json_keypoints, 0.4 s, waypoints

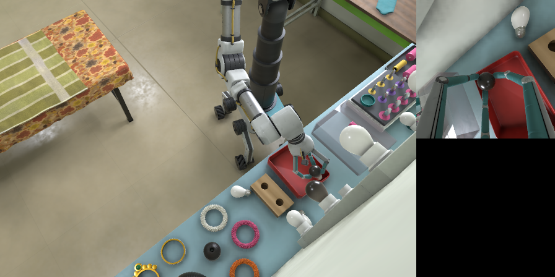R 653 -112 75, 36 38 -85, -59 -61 -52, 39, tips 0 -24 199, 24 13 199, -23 12 199. Base. Camera 973 -588 1194, -46 12 -88, 32 95 -4
{"arm": {"points": [609.1, -157.2, 176.7, 670.3, -93.9, 90.0, 635.4, -130.0, 59.1], "thumb": [0.0, -24.2, 199.0], "index": [24.3, 12.8, 199.0], "middle": [-22.9, 12.1, 198.7]}, "base": [0.0, 0.0, 0.000]}

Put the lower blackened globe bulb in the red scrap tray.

{"arm": {"points": [602.1, -164.3, 147.8, 658.8, -105.9, 57.1, 633.1, -132.5, 34.3], "thumb": [0.0, -17.0, 197.1], "index": [15.2, 5.9, 196.1], "middle": [-16.7, 7.2, 196.7]}, "base": [0.0, -0.1, 0.000]}
